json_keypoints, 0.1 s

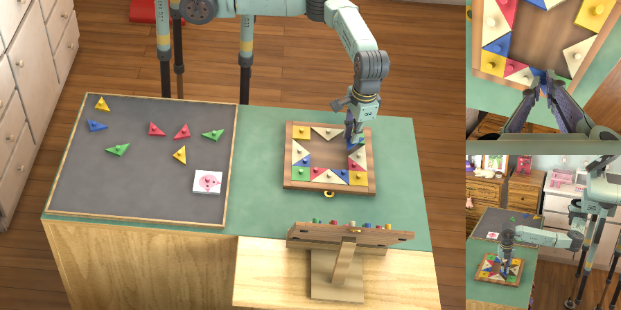R 599 461 809, 0 0 -100, -94 -35 0, 10. Base. Camera 1782 208 2022, -66 -4 -75, -9 100 3
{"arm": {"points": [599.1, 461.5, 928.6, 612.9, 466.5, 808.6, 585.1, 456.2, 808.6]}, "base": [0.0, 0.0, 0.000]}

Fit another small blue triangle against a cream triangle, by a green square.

{"arm": {"points": [599.1, 461.5, 915.6, 608.4, 464.7, 795.6, 589.6, 458.0, 795.6]}, "base": [-0.1, 0.2, 0.000]}
